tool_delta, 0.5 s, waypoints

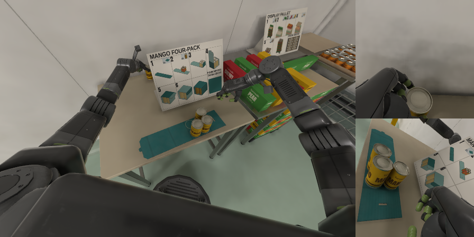R 246 462 422, -5 100 0, -99 -5 16, 17, tips 17 25 106, 17 70 108, 6 44 75, -10 40 66, -21 39 60. L -208 479 739, 57 71 42, 59 0 -81, 31, tips 15 -15 124, 15 -78 125, 6 -44 66, -10 -40 59, -21 -40 53. Base. Head 12 54. Camera 555, -1 83 56, 100 1 0

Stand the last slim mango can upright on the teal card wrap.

R500500500500500500501t500499499i499500500m500500500r500500501l500500500 L503501486498500501486t502481496i502520496m500499498r500499498l500499498 B500500500
